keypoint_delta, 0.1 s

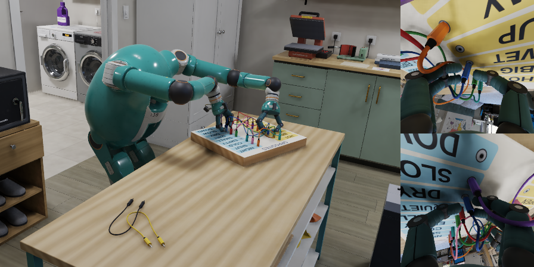R 163 645 1782, 42 91 -1, 47 -20 86, 17, tips 0 -18 130, 12 16 130, -12 17 131. L 355 644 1767, -8 85 -52, 97 19 16, 17, tips 0 18 129, 12 -16 130, -12 -16 131. Base. Camera 705, 2 35 94, 100 -6 0

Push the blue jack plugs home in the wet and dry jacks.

R500500500498501496502499504t500500500i500502500m500500500 L500500500504500500496498499t500500500i500500501m500500500 B500500500
